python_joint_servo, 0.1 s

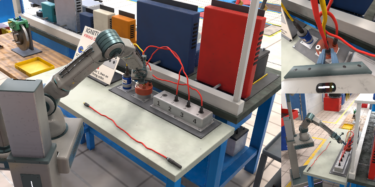R joints 86 45 46 107 26 8 -78, 518 -408 136, 70 -8 -71, -10 -100 2, 16. Torso joints 531. Base. Camera -1117 -478 983, 87 5 -49, 6 -100 1
arm.servo_j([1.504, 0.783, 0.802, 1.874, 0.449, 0.133, -1.368])
arm.gripper.move(0.016)
torso.move(0.531)
base.move(0.000, 0.000, 0.000)

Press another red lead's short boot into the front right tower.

arm.servo_j([1.504, 0.799, 0.803, 1.875, 0.444, 0.119, -1.372])
arm.gripper.move(0.000)
